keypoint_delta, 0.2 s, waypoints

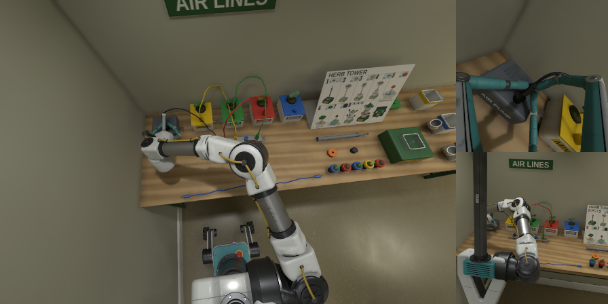R -320 750 462, -23 42 88, 92 -20 34, 13, tips 0 -14 166, 10 8 165, -8 9 164. Base. Camera 848, 0 93 36, 100 0 0

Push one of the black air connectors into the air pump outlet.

R499501498514499504490505496t500509495i495494496m505493496 B500501500
